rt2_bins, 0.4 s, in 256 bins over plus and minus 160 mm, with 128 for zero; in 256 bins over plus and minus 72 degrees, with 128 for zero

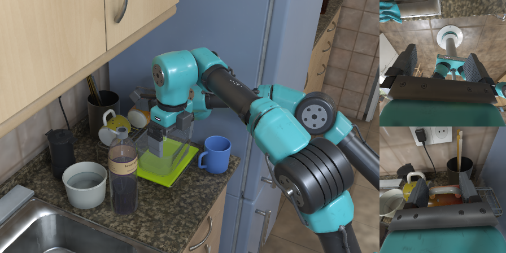R 944 -10 241, 94 31 -12, 32 -95 5, 61. L 592 258 392, 0 0 -100, 0 -100 0, 94. Camera -30 987 1103, 50 -65 -57, -77 -64 5

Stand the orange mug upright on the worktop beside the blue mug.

0 60 132 156 103 126 132 114 128 128 128 128 128 128 0
